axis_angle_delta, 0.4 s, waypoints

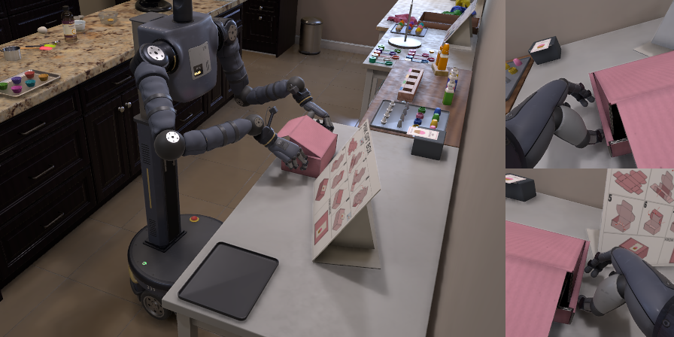R 553 -44 49, 12 42 -90, 99 -5 10, 42, tips 15 18 124, 24 75 125, 6 75 125, -10 40 66, -21 39 60. L 531 204 47, 19 -40 -90, -97 -22 -10, 52, tips 16 -14 125, 24 -80 126, 6 -81 126, -10 -40 66, -22 -39 60. Base. Camera 1166 -1485 964, -41 75 -52, 87 49 3

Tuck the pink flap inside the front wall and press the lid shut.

right position: -3.6 -2.4 1.3; rotation: -0.57 -0.46 0.68 11.3; gripper: 1.7; thumb: 0.0 0.7 0.0; index: 0.0 -0.5 0.0; middle: 0.0 -0.6 0.1; ring: 0.0 0.0 0.1; little: 0.1 0.0 0.0
left position: 0.6 1.2 5.5; rotation: 0.16 0.16 -0.97 2.5; gripper: 5.8; thumb: -0.1 0.3 0.0; index: -0.1 -0.2 -0.1; middle: 0.0 -0.2 0.0; ring: 0.0 0.0 0.0; little: 0.0 0.0 0.0
base: 0.0 0.0 0.0
